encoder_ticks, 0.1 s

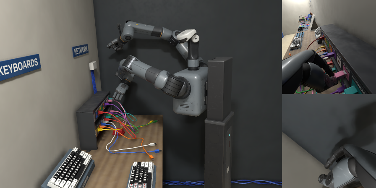R joints 138 42 -107 62 -93 73 -29, 704 -31 559, 84 35 -42, 26 -93 -27, 9, tips 26 28 124, 25 64 125, 6 44 75, -13 40 67. L joints 112 24 -111 61 -83 104 -5, 609 79 200, 43 22 -87, 47 -88 1, 0, tips 25 -37 124, 24 -55 124, 6 -43 75, -13 -40 67. Torso joints 606. Base. Camera -502 1408 674, 54 -81 -25, -84 -54 -5
3620,2523,833,2750,994,2881,1720,9,26,28,124,25,64,125,6,44,75,-13,40,67,3327,2321,783,2740,1099,3236,1995,0,25,-37,124,24,-55,124,6,-43,75,-13,-40,67,606,0,0,2048

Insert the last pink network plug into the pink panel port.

3620,2522,833,2748,994,2881,1720,10,25,28,124,25,64,125,6,44,75,-13,41,67,3326,2324,782,2741,1098,3235,1995,0,29,-59,115,23,-38,116,6,-43,75,-13,-40,67,606,0,0,2048
